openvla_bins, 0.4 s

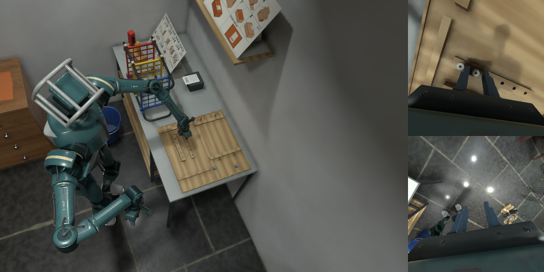R -328 395 1451, -14 70 70, -24 66 -71, 36. L -130 1 2093, -1 42 91, 57 75 -34, 29. Base. Camera 1854, 14 -49 -86

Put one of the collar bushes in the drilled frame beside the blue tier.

128 128 128 128 128 128 84 128 128 128 130 129 128 0 128 128 128
